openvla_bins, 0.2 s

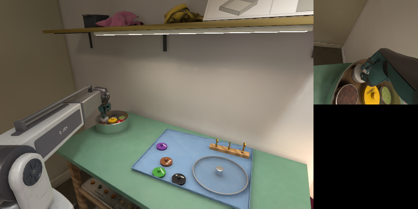R -356 80 1222, 3 92 38, -21 -37 91, 5, tips 15 38 121, 24 59 122, 6 58 123, -8 29 64, -17 31 57. Base. Camera 586, -3 -93 -38

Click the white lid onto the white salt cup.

128 123 127 128 128 128 18 128 121 130 128 131 128 128 132 129 128 128 129 128 128 128 128 128 128
